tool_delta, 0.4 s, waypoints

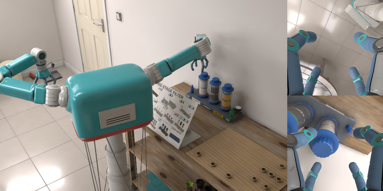R 342 988 1973, 0 100 1, -29 -1 96, 78, tips 0 -46 123, 46 0 123, 0 46 123, -46 0 123. L -626 913 1649, 0 100 0, 96 0 29, 80, tips 0 46 123, 47 0 123, 0 -47 123, -46 0 123. Base. Camera 1259, -2 52 86, 100 5 0

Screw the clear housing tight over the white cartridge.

R569504483500501465502t500499500i501500500m500501500r499500500 Lt500499500i500500500m500500500r500500500 B500500500
